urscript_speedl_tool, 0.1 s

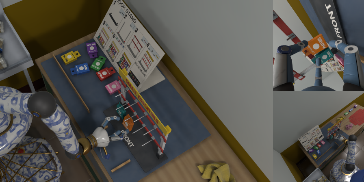R 6 1574 678, 77 29 56, -63 46 63, 67, tips 0 -41 147, 36 21 146, -36 21 147. Base. Camera 1674, 4 87 48, 100 -5 0

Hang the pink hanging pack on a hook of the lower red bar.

speedl(in_tool([-0.039, 0.103, -0.040, -0.27, 0.45, 0.68]), a=5)
rq_move(133)
set_thumb([0.000, -0.013, 0.000])
set_index([0.000, 0.000, 0.000])
set_middle([0.000, 0.000, 0.000])
set_base([0.000, 0.000, 0.00])
